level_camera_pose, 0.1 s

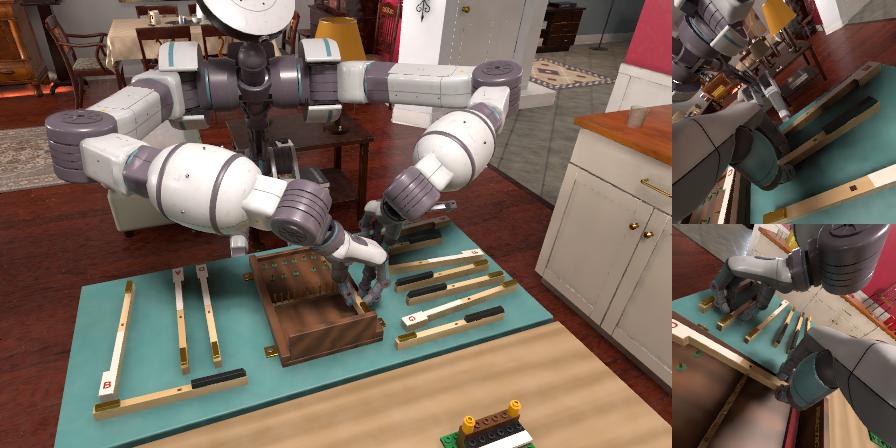R 50 596 671, 0 100 -2, 94 1 35, 8, tips 21 43 154, 30 71 156, 8 73 156. L 106 626 874, -10 99 4, 34 7 -94, 20, tips 21 -38 153, 30 -78 154, 6 -78 154. Base. Camera 651, 1 54 84, 100 -1 0
R512649418500600498594501535008t500500500i500500500m500500500 L527657468490599504534507406020t500500500i500500500m500500500 B500500500

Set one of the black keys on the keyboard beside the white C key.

R512649418500600498594501535000t503526490i499487496m498497498 L527657468490599504534507406003t501490500i500509500m500507500
